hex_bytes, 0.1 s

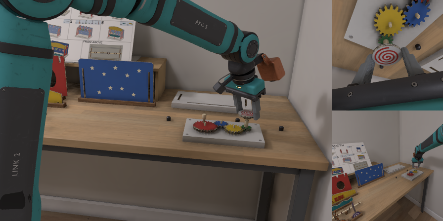R 259 349 907, 27 94 23, -63 -1 77, 54. Camera 1210, 1 36 93, 100 -2 0

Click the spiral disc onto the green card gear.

80C806816800800800996
